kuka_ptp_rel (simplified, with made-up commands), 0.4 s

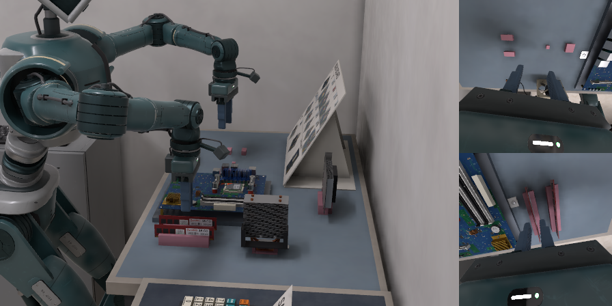R joints 107 57 -116 127 -90 75 -106, 357 -221 78, 0 0 -100, -11 -99 0, 18. L joints 101 57 -101 108 95 -86 33, 441 264 124, 0 0 -100, -29 -96 0, 49. Torso joints 345. Base. Camera 448 -1676 708, 0 94 -33, 100 0 0

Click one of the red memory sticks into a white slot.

R: PTP_REL {A1 -1.38, A2 -0.59, A3 -0.45, A4 -0.62, A5 -1.35, A6 -1.05, A7 0.25}
